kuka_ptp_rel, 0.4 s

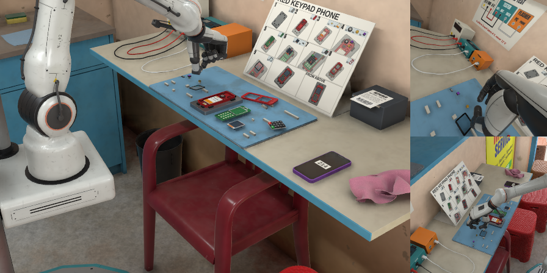R joints -15 10 114 40 26 -66, 614 241 60, 6 9 -99, 79 60 10, 2, tips 24 49 154, 25 84 157, 9 61 105, -14 58 94, -30 56 85. Torso joints 449. Base. Camera -131 -1332 791, 37 79 -49, 90 -44 -2

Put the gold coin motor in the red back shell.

PTP_REL {A1 -1.99, A2 4.87, A3 -5.22, A4 -11.83, A5 4.23, A6 9.94}
GRIP(1.8)
